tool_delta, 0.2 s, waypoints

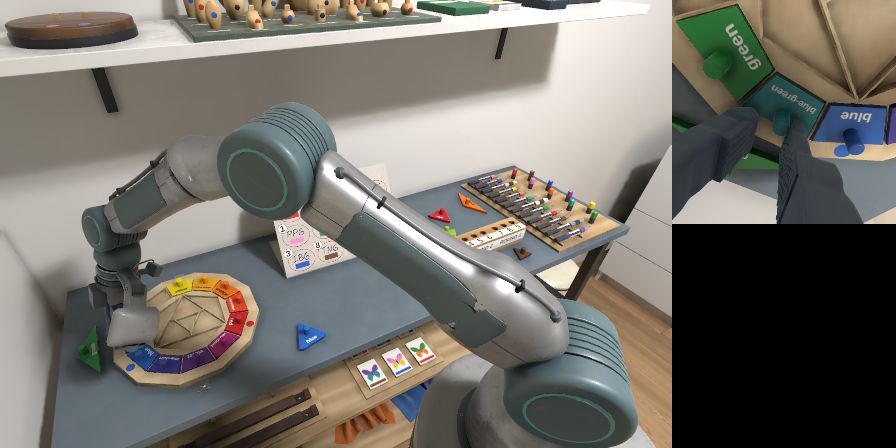R -412 614 450, -18 96 -21, 68 -4 -74, 22. Base. Camera 1467, 0 59 80, 100 -1 0

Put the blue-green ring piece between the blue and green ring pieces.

R494501481500500500500 B500500500
